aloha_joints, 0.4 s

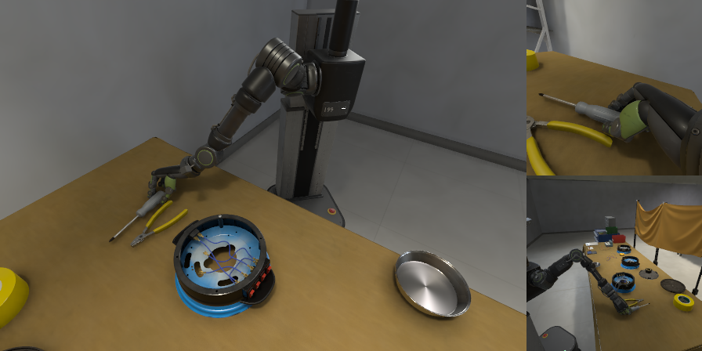R joints 127 20 -47 99 81 19 18, 321 -634 18, 38 -45 -81, -64 -76 12, 24, tips 17 27 113, 26 66 113, 7 69 114, -12 46 64, -26 44 58. Torso joints 629. Camera 909 -435 579, -73 16 -66, 20 98 2
[2.214, 0.356, -0.815, 1.730, 1.415, 0.336, 0.308, 0.28, 0.017, 0.027, 0.113, 0.026, 0.066, 0.113, 0.007, 0.069, 0.114, -0.012, 0.046, 0.064, -0.026, 0.044, 0.058, 0.629]

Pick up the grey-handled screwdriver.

[2.348, 0.349, -0.860, 1.790, 1.181, 0.335, 0.521, 0.09, 0.017, 0.032, 0.113, 0.025, 0.066, 0.113, 0.007, 0.067, 0.114, -0.012, 0.046, 0.061, -0.025, 0.044, 0.055, 0.629]
